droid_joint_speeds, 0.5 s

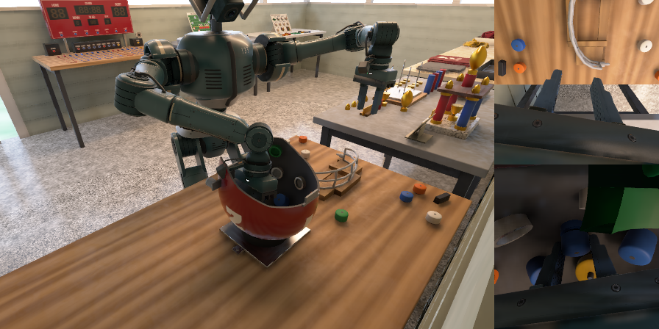R joints 93 25 -109 81 -98 77 -40, 555 -155 80, 16 -18 -97, -98 -15 -13, 34. L joints 115 58 -102 97 -76 96 -49, 463 309 262, 1 -1 -100, -100 -3 -1, 40. Torso joints 320. Base. Camera 1020 -420 556, -75 41 -51, 48 88 0

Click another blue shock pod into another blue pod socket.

[-0.05, 0.04, -0.02, -0.05, -0.03, -0.06, -0.06, 1.00, 0.00, -0.02, 0.00, -0.02, 0.00, 0.00, 0.00, 0.64, -0.001, 0.000, 0.000, 0.000]
